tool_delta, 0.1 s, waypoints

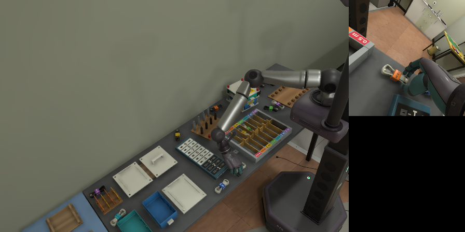R 177 1272 935, 0 100 1, 61 1 -79, 27, tips 15 26 125, 24 68 126, 6 68 125, -10 40 66, -22 39 60. Base. Camera 1298, -8 66 74, 99 12 0

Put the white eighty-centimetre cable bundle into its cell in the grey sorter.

R499500499500500500484t500508498i499496499m500497499r500500499l500500500 B500499500
